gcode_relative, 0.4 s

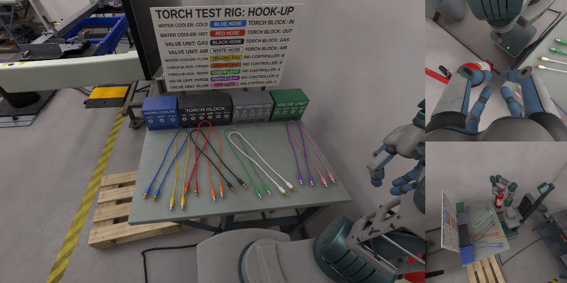R 199 -324 270, -29 7 -95, 95 -13 -30, 34, tips 0 -26 158, 26 0 158, 0 26 157, -26 0 157. Base. Head -6 49. Camera 18 155 688, 66 -7 -75, -10 -100 0

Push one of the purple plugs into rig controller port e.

G91 G1 X17.4 Y7.9 Z-16.7 A-4.6 B3.1 C-15.2 S33.8
